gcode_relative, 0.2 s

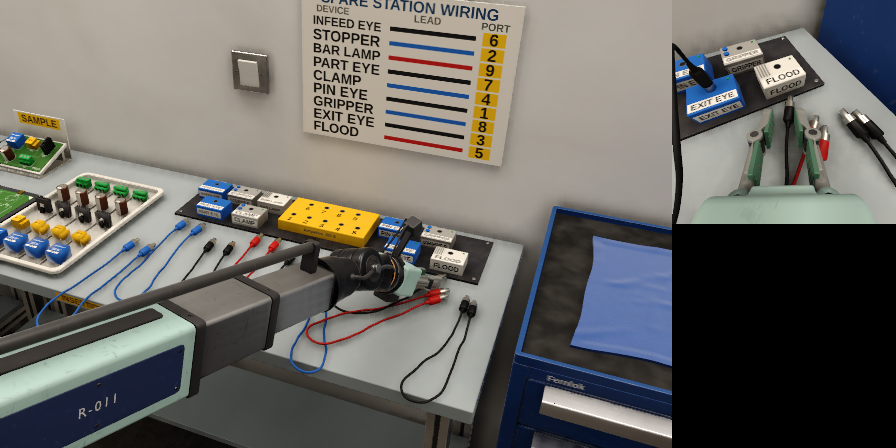R 881 -237 19, 80 -32 -51, -37 -93 0, 27. Base. Camera -130 -475 753, 79 33 -52, 39 -92 1

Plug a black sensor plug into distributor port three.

G91 G1 X2.6 Y-3.4 Z0.0 A0.0 B0.0 C-2.5 S26.5
